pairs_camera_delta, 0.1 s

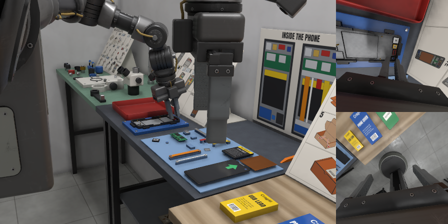R 49 3 409, -1 95 30, 4 30 -95, 110. L 22 8 1180, 21 89 40, 90 -34 29, 15. Base. Camera 1188, 1 -95 -30

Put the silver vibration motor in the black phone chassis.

R: position x=+0 y=+0 z=+0 | L: position x=-2 y=+1 z=-18 rotation rx=+1.2 ry=+7.4 rz=+4.9 | base forward=+0 left=+0 turn_left=+0.0
